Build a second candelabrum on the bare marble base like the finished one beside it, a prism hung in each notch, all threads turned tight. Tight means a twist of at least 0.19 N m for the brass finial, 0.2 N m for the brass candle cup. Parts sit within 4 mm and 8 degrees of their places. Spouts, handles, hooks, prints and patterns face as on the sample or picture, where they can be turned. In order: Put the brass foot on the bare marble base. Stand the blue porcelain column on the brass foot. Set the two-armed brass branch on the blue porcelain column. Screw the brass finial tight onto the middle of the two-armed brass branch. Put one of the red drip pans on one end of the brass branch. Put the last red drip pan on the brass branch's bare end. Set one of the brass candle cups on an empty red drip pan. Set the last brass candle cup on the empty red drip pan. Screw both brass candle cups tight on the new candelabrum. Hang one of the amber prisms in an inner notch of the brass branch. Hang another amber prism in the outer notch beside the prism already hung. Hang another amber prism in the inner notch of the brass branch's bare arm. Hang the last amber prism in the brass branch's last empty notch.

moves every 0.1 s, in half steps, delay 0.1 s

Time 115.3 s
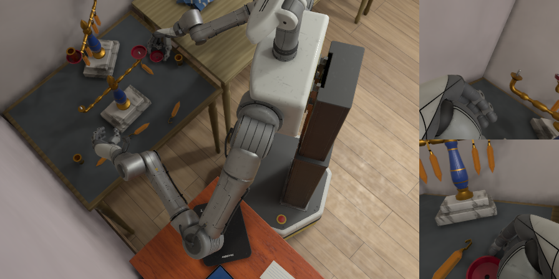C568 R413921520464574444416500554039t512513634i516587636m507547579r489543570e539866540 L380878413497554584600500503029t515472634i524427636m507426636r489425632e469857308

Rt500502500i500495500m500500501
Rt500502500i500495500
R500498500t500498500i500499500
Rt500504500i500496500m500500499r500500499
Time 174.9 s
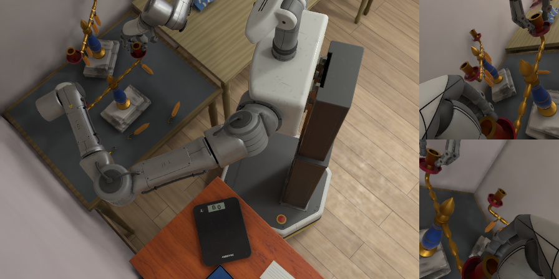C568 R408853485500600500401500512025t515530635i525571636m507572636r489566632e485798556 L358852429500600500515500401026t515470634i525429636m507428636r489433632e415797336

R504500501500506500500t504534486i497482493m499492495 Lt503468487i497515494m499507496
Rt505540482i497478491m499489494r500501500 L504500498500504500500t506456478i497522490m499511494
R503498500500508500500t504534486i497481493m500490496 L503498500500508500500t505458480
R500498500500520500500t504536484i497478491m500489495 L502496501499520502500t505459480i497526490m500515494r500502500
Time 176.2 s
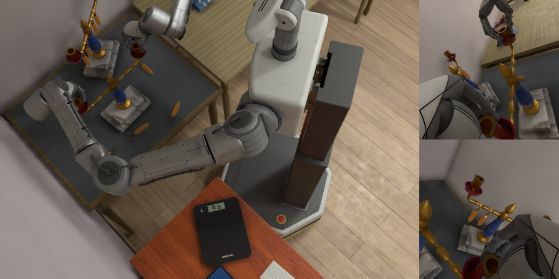C568 R408853485500600500410500544022t516533634i526570635m506571635r489566631e478800551 L358853429500600500480500402022t516467633i528431635m507428635r489434632e412799343

Rt500499500i500501500m500501500 Lt500501500i501500500m501500500
Rr500501500 Li501500500m500499500r500499500
R503498500i500501500m500501500r500502500 Li501499500r500498500
Rt500500499r500502500 L503498500t500499500m500499500r500498500
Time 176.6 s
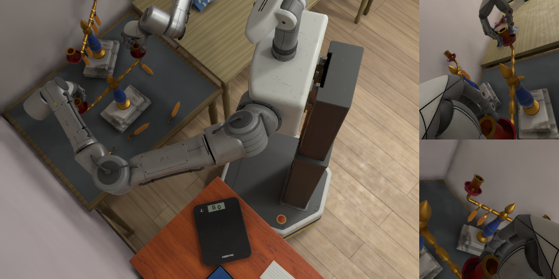C568 R408853485500600500411500545026t515530634i526572636m506572635r489566631e478800550 L358852429500600500480500402026t515470634i528429635m507426636r489434632e412799344

Rt500499500i500503500m500503500r500504500 Lt500501500i500497500m500497500r500496500
Rt499493500i499507500m500507500r500508500 Lt499507500i499494500m500494500r500492500
Rt499493500r500509500 Li498495500r500490500
Rt499496500i499503500m500503500r500507500 Li498497500m500498500
Ri499499500m500499500 Lt500501500m500501500
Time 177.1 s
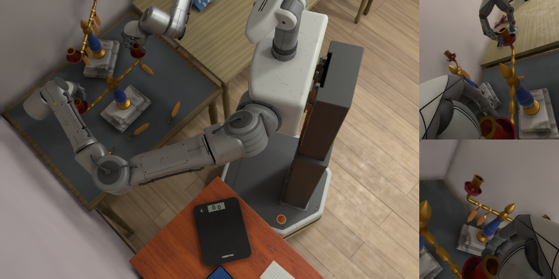C568 R408853485500600500411500545039t514524634i526579636m506579636r489576631e478800550 L357852429500600500480500402038t514476634i526423635m507421636r489423632e412799344

R502498501500478500500 L504498501500478500500i499500500m500502500
R502498501500440500500 L503498500500440500500t500499500e512490457
R504498501500414500500 L504498498499414502500
R506496502499406502500 L507496500499408502500
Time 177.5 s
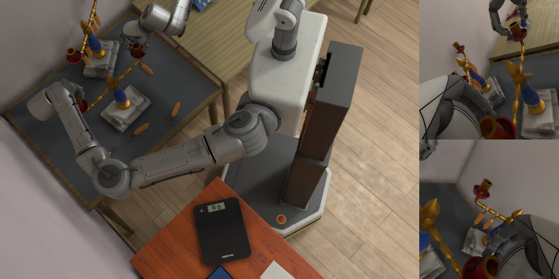C568 R407853485501600500404501526038t514524634i525578636m506578636r489578631e482798554 L357853429500600500501500400038t514477634i525423635m507422636r489421632e414798339

R503498502499404502500 L508498503502406501500
R500498503497404500500 L505500504502406501500
R499498502497406500500 L502500504502408501500r500501500
R500498503497412500500e490424493 L500500503502412501500
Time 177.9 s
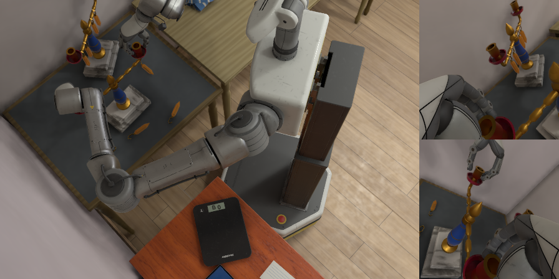C568 R408853485501600501410501457038t514524634i525578636m506578636r489578631e491791561 L358852429501600499564499424037t514476634i525423635m507422636r489421632e416797332

R500496503499424502500 L502498501500422503500
R500492500499454502500 L504496501500452503500
hold
L503498500499496502500
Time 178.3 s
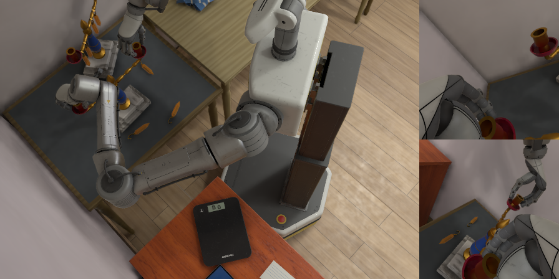C568 R408853486500600500444500417038t514524634i525578636m506578636r489578631e488780559 L358852429500600501595500468037t514476634i525423635m507422636r489422632e415803337

R503498500500500500500
hold
hold
hold
hold
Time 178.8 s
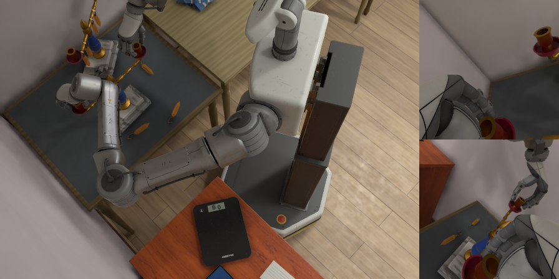C568 R408853486500600500444500417038t514524634i525578636m506578636r489578631e488780559 L358852429500600500595500468037t514476634i525423635m507422636r489422632e415803337

R504498498t501503500i500496500m500496500r500496500 L503498500500502500500t500497500i500503500m500504500r500504500
R504498498500502500500t501507500i500492500m500493500r500493500 L503498500500504500500t501493500i500507500m500508500r500508500
R503498500500504500500t501509500i500490500m500490500r500490500 L503498500500504500500t501491500i500510500m500510500r500510500
R503498500500504500500t502510501i500495500r500490500 L503498500500504500500t502490500i500510500m500504500r500506500
R504498501500504500500t500506498i499495498m500498498r500496500 L503498500500504500500t500494499i499504499m500504499r500505500
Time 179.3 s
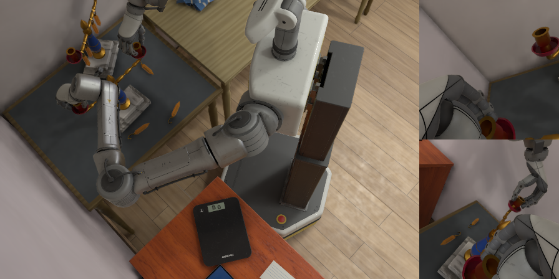C568 R408853486500600500443500418026t515530634i525572636m506572636r489571631e488780559 L358852429500600500594500466026t515471634i525429636m507428636r489430632e415803337

R504500501500504500500t502523491i498486495m500494496 L504498498500504500500t502477492i498512495m500508496
R503500500500504500500t504537482i497476491m500488494 L503500500500504500500t504462483i497521491m499514494
R503498500499504502500t504539481i497474490m500486495 L503498500500504500500t503467486i497519493m499512495
R503498500499504502500t503533485i497476491r500499500 L503498500500504500500t503471488i497517494
